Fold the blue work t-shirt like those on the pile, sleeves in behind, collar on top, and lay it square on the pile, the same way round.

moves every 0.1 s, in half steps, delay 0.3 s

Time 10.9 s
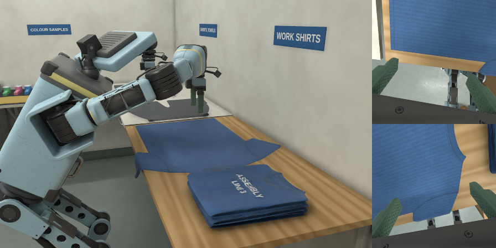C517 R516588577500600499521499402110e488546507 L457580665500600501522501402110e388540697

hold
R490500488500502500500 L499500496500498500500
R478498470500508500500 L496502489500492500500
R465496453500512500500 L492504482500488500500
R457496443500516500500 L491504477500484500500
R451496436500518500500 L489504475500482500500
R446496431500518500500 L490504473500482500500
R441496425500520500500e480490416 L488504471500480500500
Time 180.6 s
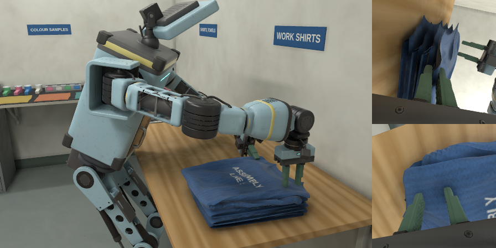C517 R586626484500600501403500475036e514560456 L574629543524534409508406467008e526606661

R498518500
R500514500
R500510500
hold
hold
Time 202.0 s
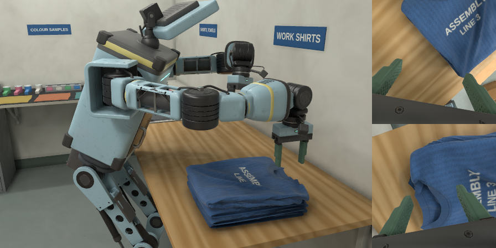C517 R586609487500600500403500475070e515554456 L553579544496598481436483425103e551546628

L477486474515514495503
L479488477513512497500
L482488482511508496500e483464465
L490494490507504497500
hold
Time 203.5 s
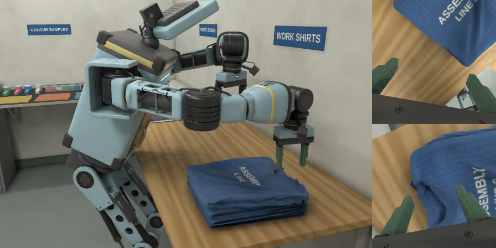C517 R588613488500600500401500485061e516556458 L545574535500600500426500433110e546535610

R515528505500524500496
R515528507500522498500
R515526505500522498500
R513524505500520500500
R511524505500518500496
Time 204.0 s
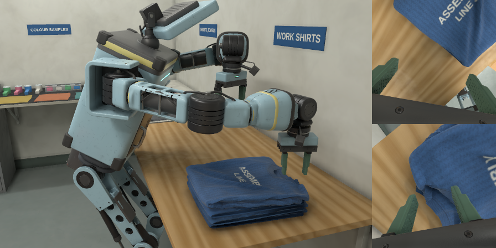C517 R592620490500600500400500507054e519559463 L545574535500600500426500433110e546535610

R509520504500516500500
R509516504500514500500
R506520501
R502524500
R500522500
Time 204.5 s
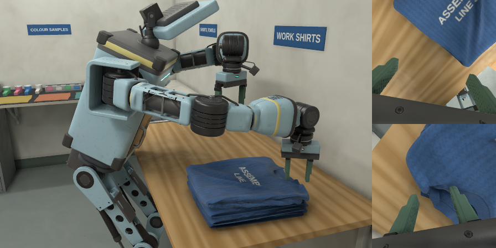C517 R595626491500600500403500523050e522562467 L545574535500600500426500433110e546535610

R502516500
R506510499
R511506498
R515504495
R520502494
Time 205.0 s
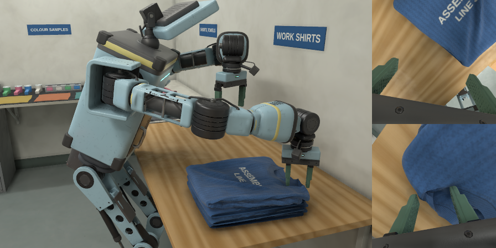C517 R595631491500600500403500523051e522564468 L545574535500600500426500433110e546535610

R524502495
R526502494
R526502495 L499500504500502500500
R524500493 L496500507500504500500
R524498493 L494500509500504500500
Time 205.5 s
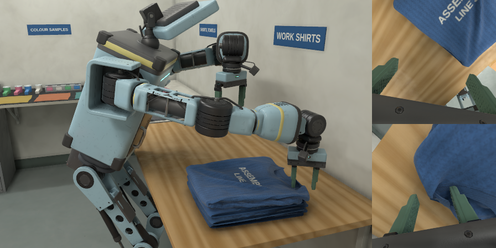C517 R601632490500600500403500524050e526565475 L545574535500600500426500433110e546535610

R524494495 L493500511500504500500
R521490497 L493500513500504500500
R519486496 L493500515500504500500
R515476495 L491500514500504500500
R511464496 L490500516500506500500
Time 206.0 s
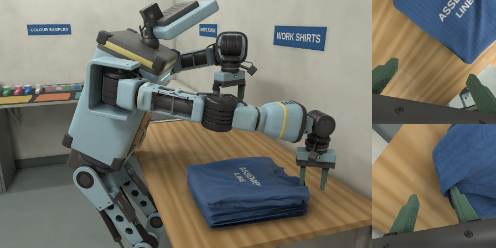C517 R607631488500600500403500523051e530564486 L544574538500600500423500436110e546535613

R505450497 L490500516500506500500
R500440500500500500504 L490500516500506500500
R496448499500498500500 L490500516500506500500
R496458501500492500506 L490500518500506500500
R491462502500488500500 L490500518500506500500
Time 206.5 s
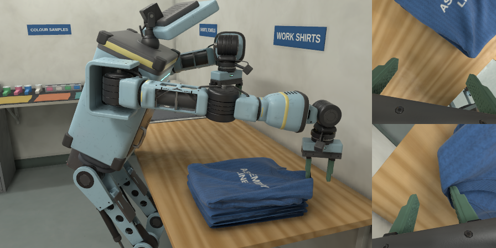C517 R609620488500600500403500523055e532558490 L541574542500600500420500440110e547535617

R489456502500488500507 L490500518500506500500
R483452502500486500500 L490500518500506500500
R476448505500484500508 L488498518500506500500
R466448505500484500500 L488498518500506500500
R459446507500484500509 L490500518500506500500
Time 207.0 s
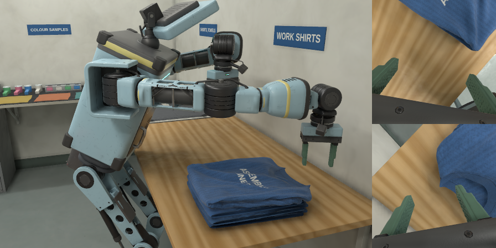C517 R607608488500600500401500514068e530553481 L538574547500600500417500444110e548536621

R451446509502482500500 L490500518500506502500
R442448510502482500508 L490500518500506502500
R434450510500482500500 L490500516500506500500
R428452512500482502507 L491500514500506500500
R423454516500482502500e460478452 L491500514500504500500
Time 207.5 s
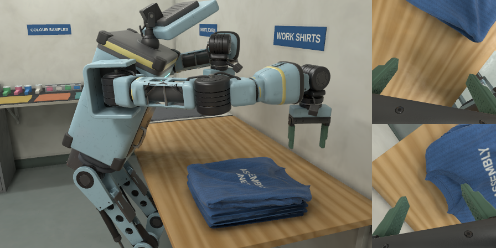C517 R595593490501600500400501498093e522547466 L535574552500600499414500449110e549537625

R421458515500484502506e461480456 L493500515500504500500
R421462515502486502500e458484458 L493500515500504500500
R423468514502486502504 L493500513500504500500
R429472513500488500500 L494500509500504500500
R440478511500490500500 L496498507
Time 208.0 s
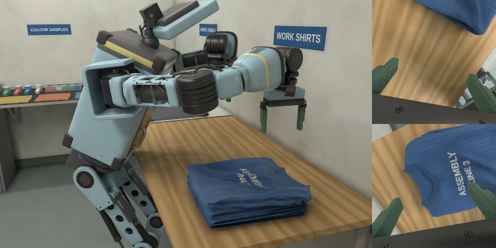C517 R575582494501600500402501482106e511542453 L533574556500600499412500453110e550537629

R464488506 L499500506500502500500
hold
L500500500
hold
hold
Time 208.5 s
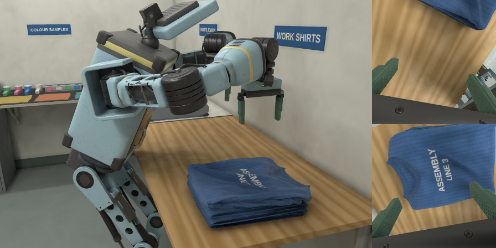C517 R563577496501600500403501476110e505541447 L532574557500600499411500455110e550537630

hold
hold
hold
hold
hold
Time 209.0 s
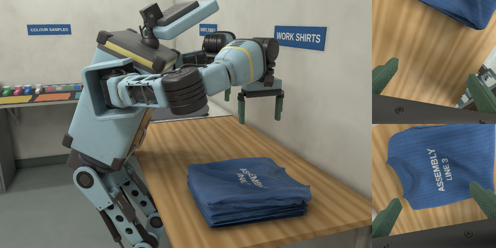C517 R563577496501600500403501476110e505541447 L532574557500600499411500455110e550537630

hold
hold
hold
hold
hold
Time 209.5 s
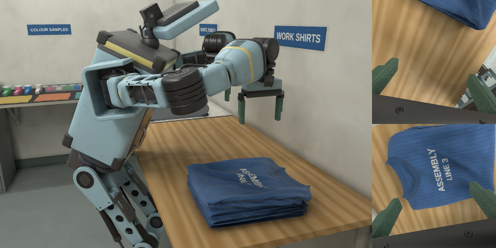C517 R563577496501600500403501476110e505541447 L532574557500600499411500455110e550537630

done
